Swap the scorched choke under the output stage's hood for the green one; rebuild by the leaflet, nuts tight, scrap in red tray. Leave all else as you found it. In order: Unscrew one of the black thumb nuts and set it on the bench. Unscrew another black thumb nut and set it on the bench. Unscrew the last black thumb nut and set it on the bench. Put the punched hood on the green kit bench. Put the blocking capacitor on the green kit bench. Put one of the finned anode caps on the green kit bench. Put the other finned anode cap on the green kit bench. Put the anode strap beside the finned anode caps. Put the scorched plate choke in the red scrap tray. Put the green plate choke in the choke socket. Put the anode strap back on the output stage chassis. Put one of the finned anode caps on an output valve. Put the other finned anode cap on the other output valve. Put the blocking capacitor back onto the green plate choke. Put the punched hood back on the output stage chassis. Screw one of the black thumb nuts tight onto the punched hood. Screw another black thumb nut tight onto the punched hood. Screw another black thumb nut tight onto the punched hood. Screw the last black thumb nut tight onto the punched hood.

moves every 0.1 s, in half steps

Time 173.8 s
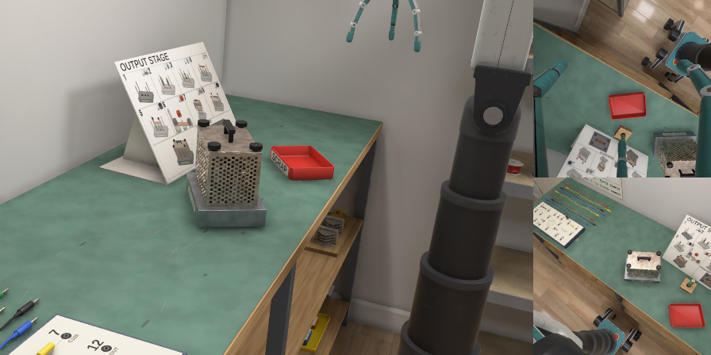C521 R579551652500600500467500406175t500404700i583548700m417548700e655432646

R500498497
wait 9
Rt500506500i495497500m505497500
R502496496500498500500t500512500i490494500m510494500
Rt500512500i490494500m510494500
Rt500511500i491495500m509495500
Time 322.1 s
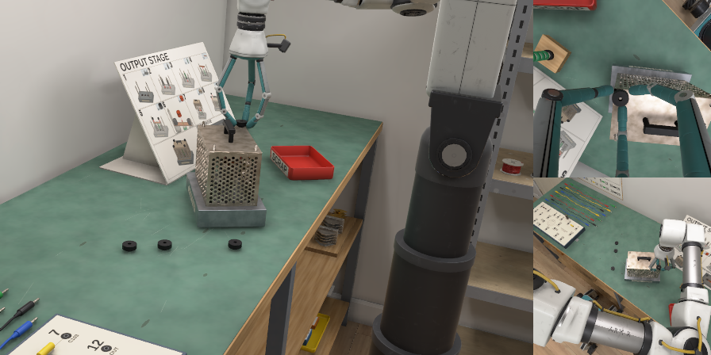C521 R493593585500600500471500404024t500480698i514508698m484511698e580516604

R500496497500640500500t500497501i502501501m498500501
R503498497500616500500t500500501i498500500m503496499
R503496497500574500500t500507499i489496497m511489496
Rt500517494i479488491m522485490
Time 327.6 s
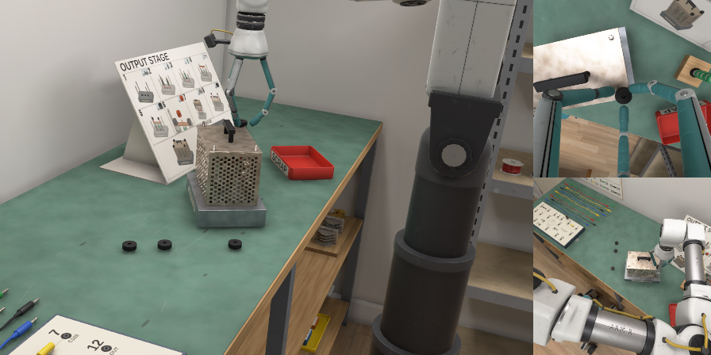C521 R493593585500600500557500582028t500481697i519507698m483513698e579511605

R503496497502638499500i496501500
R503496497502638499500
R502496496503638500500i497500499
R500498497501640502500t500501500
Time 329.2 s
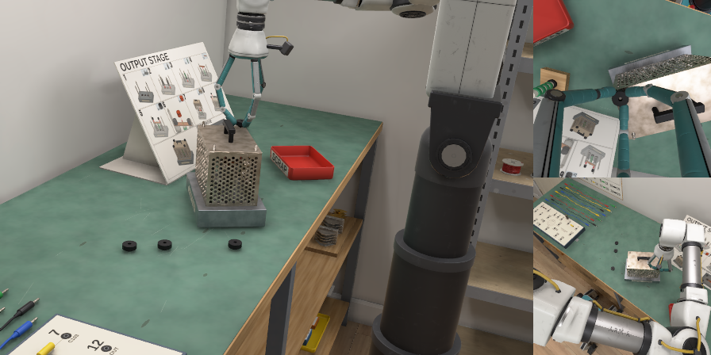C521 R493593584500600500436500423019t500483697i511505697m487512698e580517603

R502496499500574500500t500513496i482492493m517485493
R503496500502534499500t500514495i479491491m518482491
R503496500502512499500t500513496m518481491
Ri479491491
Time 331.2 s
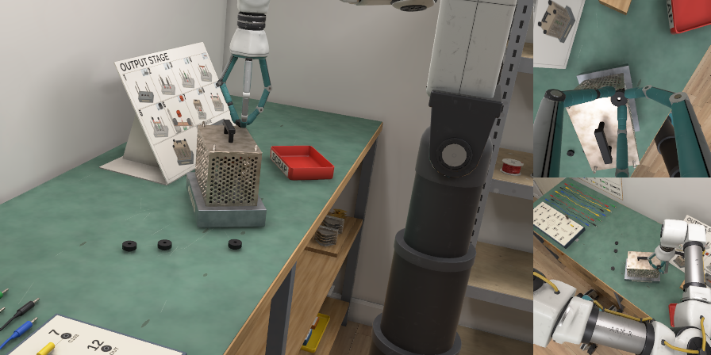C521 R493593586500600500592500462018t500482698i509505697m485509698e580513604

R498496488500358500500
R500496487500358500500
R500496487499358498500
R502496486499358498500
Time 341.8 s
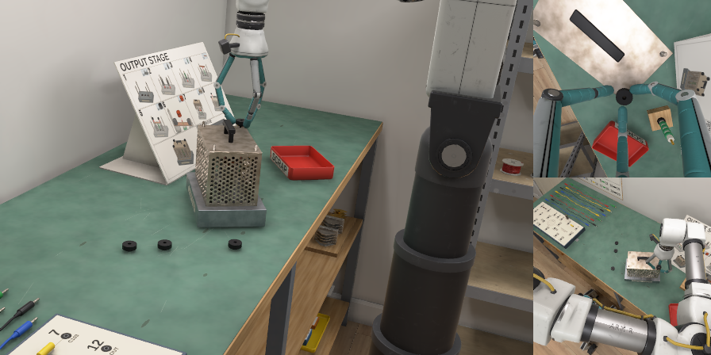C521 R493593585500600500469500595031t500479698i518510698m480512698e578509606

R502498499501636502500i497501500
R503498497501636502500t500498502i502501501m499500502
R502498496500636500500t500498501i499499500m500499501
R502496496500636500500t500505499i490494497m509494498
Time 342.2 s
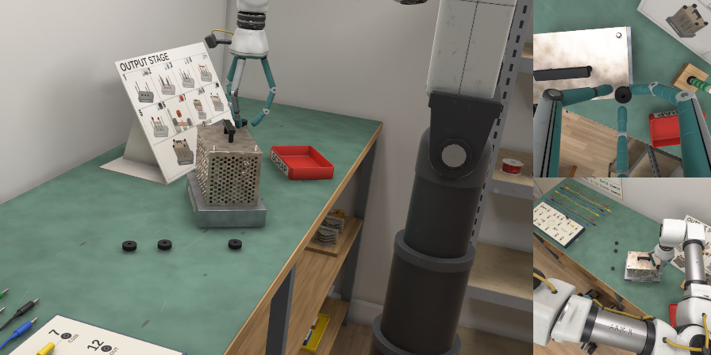C521 R493593585500600500546500589032t500477699i518510699m480512699e579510605

R500496497500636500500t500515495i480488493m520488493
R502498496500628500500t500515496i480489493m519489493
R503498495500592500500t500514496i477489491m516491494
R502496496500552500500t500508498i484493494m509496497
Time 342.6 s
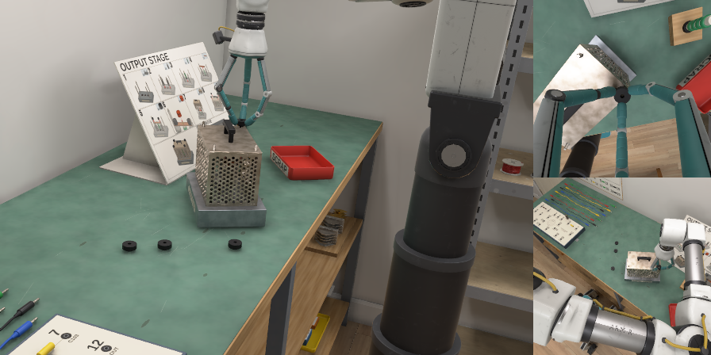C521 R493593585500600500591500542019t500483697i516507698m488506697e579511605

Rt500509497i482492493m510495496
R503496497t500511496i480490492m513494495
Rt500510497i482492493m510495496
Rt500508498i484493495m509496497
Rt500510497i481491493m512495496
Rt500513496i479490491m514493494
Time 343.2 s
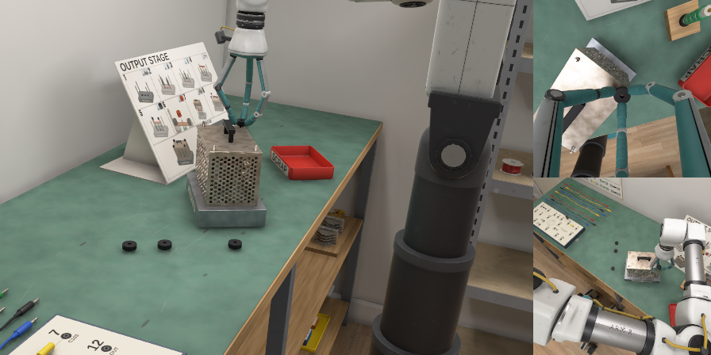C521 R493593585500600500593500537020t500482697i516507698m488507697e579512605

R503498497501476502500t500515495i476488490m517492493
R503498497501434502500
R503496497500394500500m517493493
R502496496502372499500m518494493
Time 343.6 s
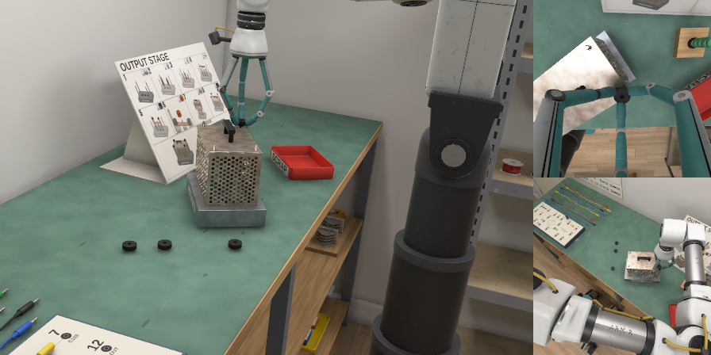C521 R493593585500600500572500570019t500483697i515508698m487505697e579511605

R502496496502364499500
R503496495500362500500
R503496495500362500500i478485490m519494493
R503498495499362498500
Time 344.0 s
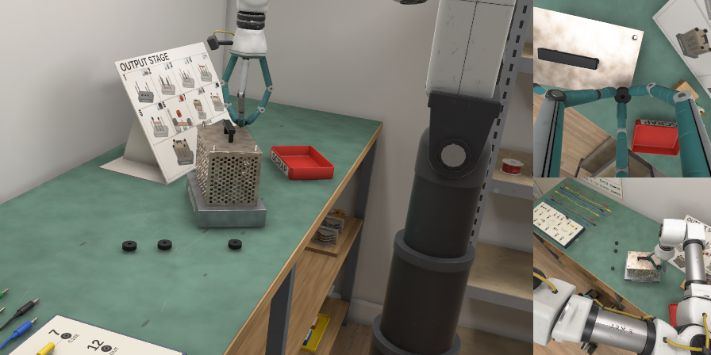C521 R493593585500600500501500600019t500484697i515508698m488507697e579510605

R503498495500362500500
R503496495500362500500
R503496495500362500500
R502498493499362498500
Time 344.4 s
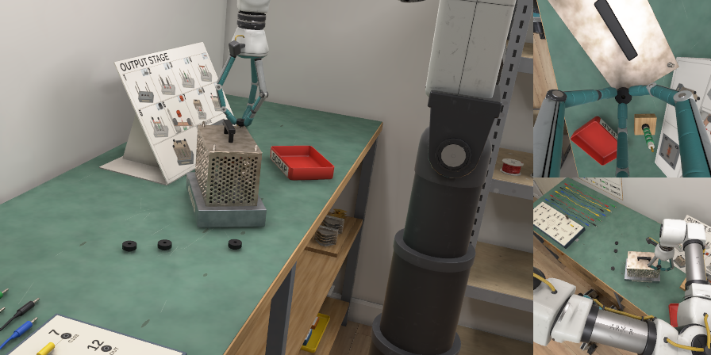C521 R493593585499600501429499570019t500485697i515509698m488508697e579509606

R502496493499384498500t500511496m519492492
R502492493499428498500
hold
R502492493500490500500i478483490m521492492
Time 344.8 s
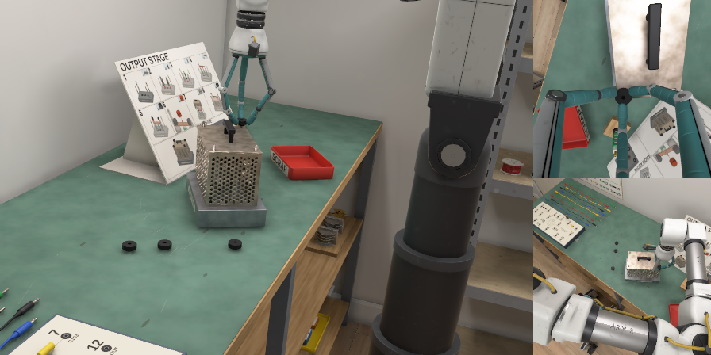C521 R493592585500600500407500536019t500485696i515509698m487508697e579508606

hold
hold
hold
R502470493
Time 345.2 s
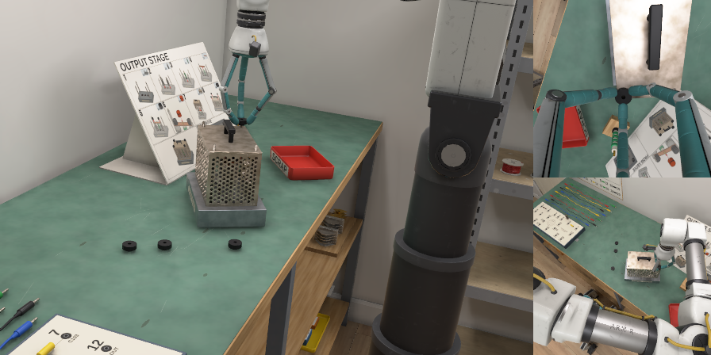C521 R493592585500600500406500535019t500485697i515509698m488509697e579508606

R507448492500508500500
R526440487500540500500t500510497i476484489
R547452482500576500500t500509498i479488491m514495495
R565470481500608500500t500506499i482491493m510497497
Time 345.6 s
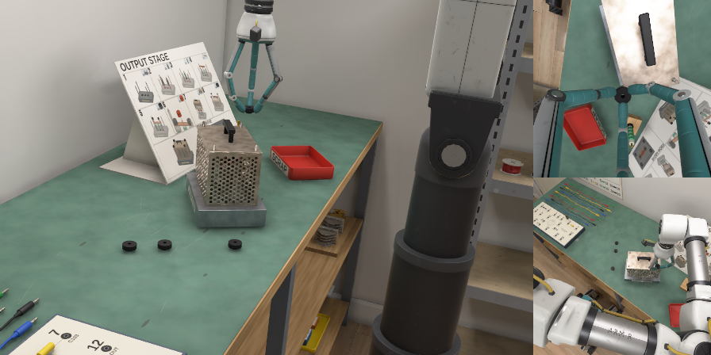C521 R498584583500600500419499558019t500483697i516507698m489508697e582505607

R573484479500622500500t500507498i481491493m511497496
R576494477500630500500t500510497i478490491m514495495
R577496474500632500500t500512496i476488490m517493493
R577498474499632498500t500513496i475487489m518492493
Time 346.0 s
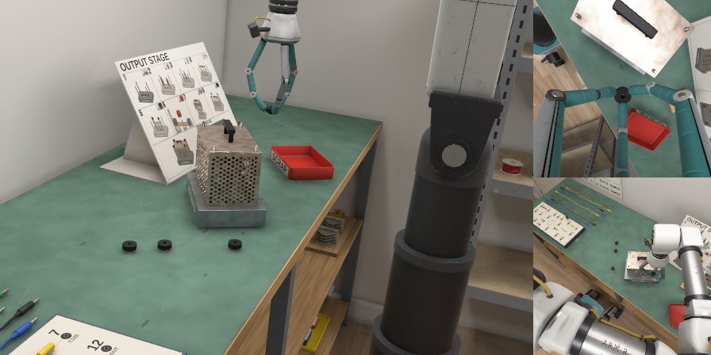C521 R510583580500600501480499598019t500484697i516507698m489508697e592499607

R577502474499632498500
R575518475499632498500
R569540478500628500500
R553576483500612500500
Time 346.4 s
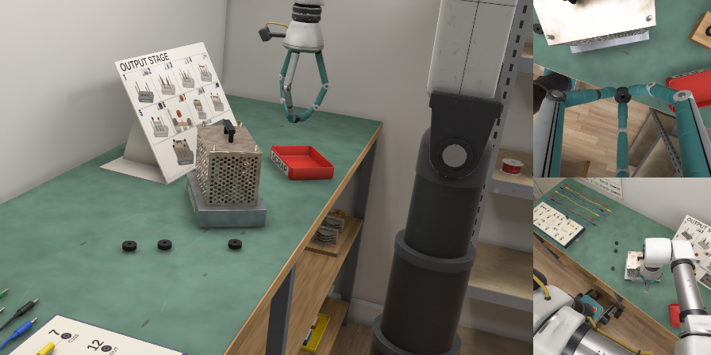C521 R522587576500600500553500585019t500484697i516508698m488508697e602493607

R534606488500590500500
R518626493500568500500
R509634495500552500500e478548498
R505636496500544500500e472552497
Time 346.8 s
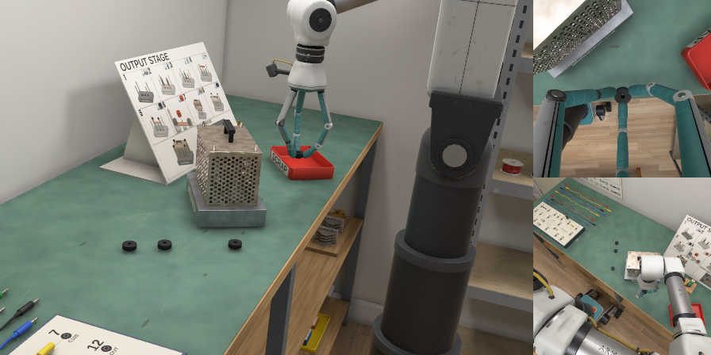C521 R525608575501600500582499557019t500484697i516508698m488508697e601498606

R502632496501540502500
R502618496501534502500
R502600496501528502500
R503574497501518502500
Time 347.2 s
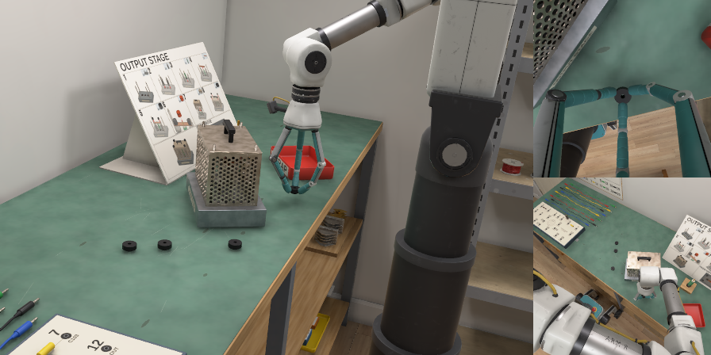C521 R525628575501600500592500540019t500484697i516508698m488508697e595508605

R503552497t501509498i478489491m514495495
R500528497t501506499i482491493m510497497
R500512497
R500502497t501506498
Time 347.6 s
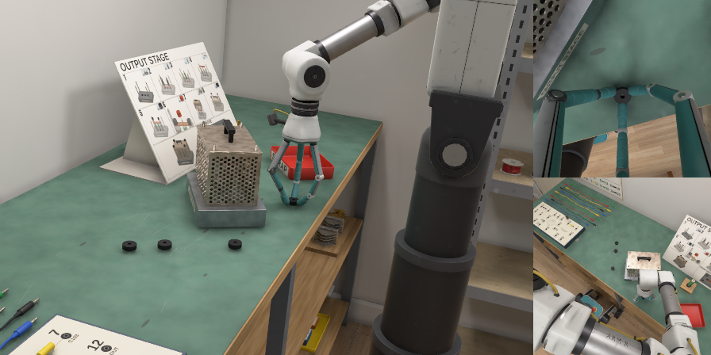C521 R525634575500600500593500538020t500483698i516508698m488508697e594512604

Ri482491493m511497496
Rt501509497i480490492m514495495
Rt501506498i482491493m511497496
R500498497500502500500t500503499i491495497m505498498
R500498497500504500500t500499500i500499500m500500501
Rt500499500i501500500m499500500
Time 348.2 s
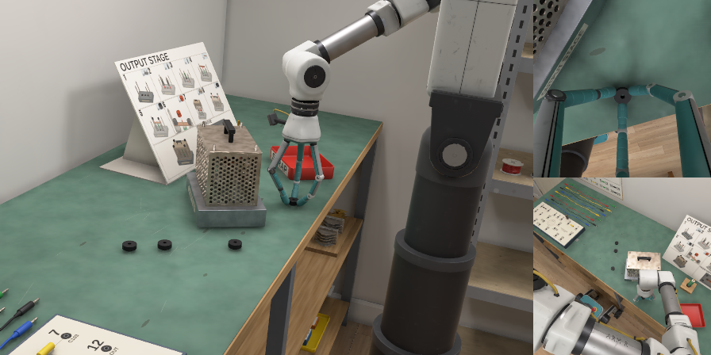C521 R525634575500600500593500537021t500483698i516508698m487508697e594512604

R500498497500504500500t500498500i501501500m499501500
R500498497500504500500t500498500i502501500m499501500
R500498497500504500500t500497500i502501500m498502500
R502486496i503501500m497502500
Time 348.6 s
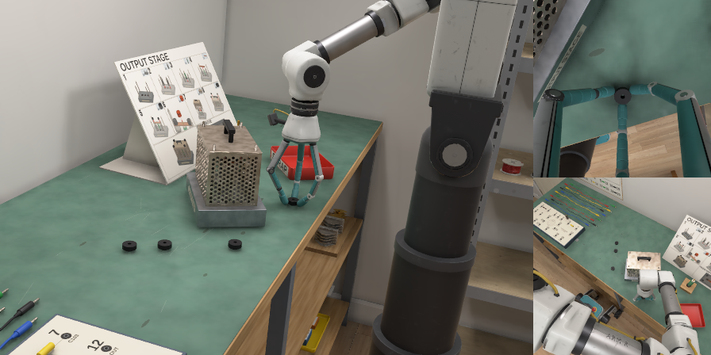C521 R525634575500600500594500535026t500480698i518509699m485509698e594512604

R503464497500498500500t500497501i503502500m495503501
R502434499501508502500t500497501i503502500m495502501
R502408499501528502500t500497501i502502500m495502501
R500390497500552500500t500497501i501502501m497501501
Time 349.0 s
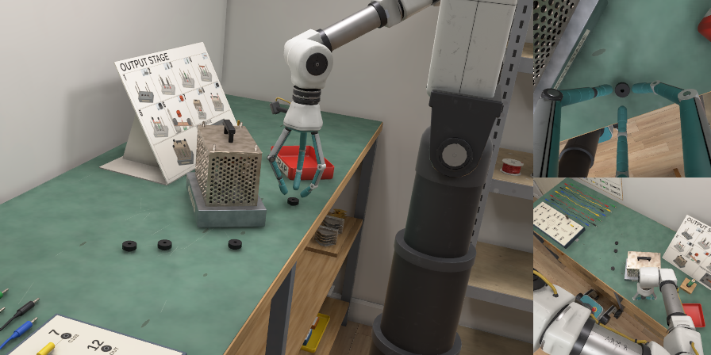C521 R526625575500600500595500530035t500476699i522512699m480512698e596507605

R500378497500566500500m498501501
R502372496499572498500
R502370496499574498500
R499368496499580498500
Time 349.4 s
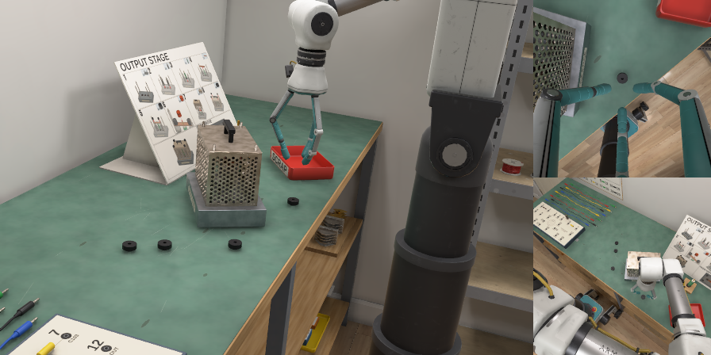C521 R525605575499600500600501490039t500474699i522513700m478513699e601497606

R495370494500586500500
R482384491500596500500t500498500i501501500m498501500
R469404487500608500500
R452434482499618498500
